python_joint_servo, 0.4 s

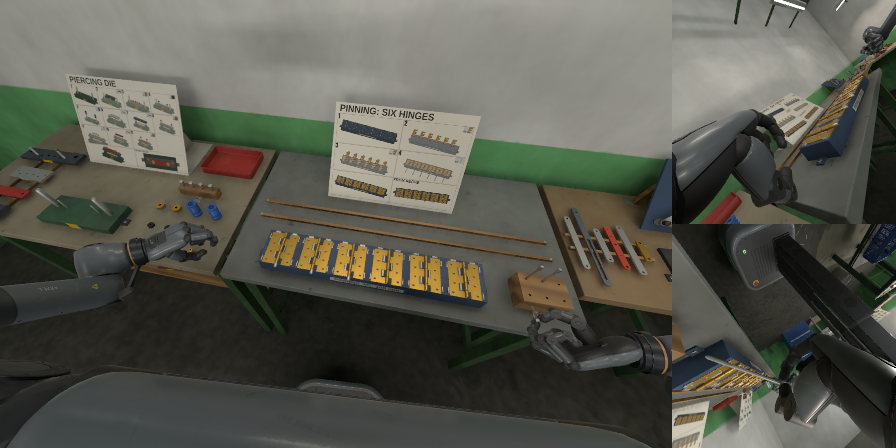R joints -34 48 15 85 -58 96 -51, 316 -380 140, 68 73 -5, -64 56 -52, 0, tips 17 35 107, 25 54 109, 6 45 64, -13 42 57. L joints 12 89 -70 91 28 57 27, 439 369 95, 37 -52 -77, -45 63 -64, 15, tips 17 -24 108, 26 -68 109, 6 -44 75, -13 -40 67. Torso joints 781. Base. Head 6 54. Camera 123 7 677, 59 6 -81, 10 -99 0
right.servo_j([-0.588, 0.834, 0.261, 1.490, -1.017, 1.669, -0.892])
right.gripper.move(0.000)
right.move_thumb(0.017, 0.035, 0.107)
right.move_index(0.025, 0.054, 0.109)
right.move_middle(0.006, 0.045, 0.064)
right.move_ring(-0.013, 0.042, 0.057)
left.servo_j([0.205, 1.547, -1.224, 1.587, 0.497, 0.999, 0.467])
left.gripper.move(0.015)
left.move_thumb(0.017, -0.024, 0.108)
left.move_index(0.026, -0.068, 0.109)
left.move_middle(0.006, -0.044, 0.075)
left.move_ring(-0.013, -0.040, 0.067)
torso.move(0.781)
base.move(0.000, 0.000, 0.000)
head.move(0.100, 0.940)

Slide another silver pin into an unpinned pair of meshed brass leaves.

right.servo_j([-0.652, 0.854, 0.240, 1.640, -1.196, 1.592, -1.043])
right.gripper.move(0.001)
right.move_thumb(0.018, 0.041, 0.105)
right.move_index(0.024, 0.048, 0.105)
right.move_ring(-0.013, 0.041, 0.057)
left.gripper.move(0.016)
left.move_thumb(0.017, -0.024, 0.109)
left.move_middle(0.006, -0.044, 0.074)
head.move(0.103, 0.940)
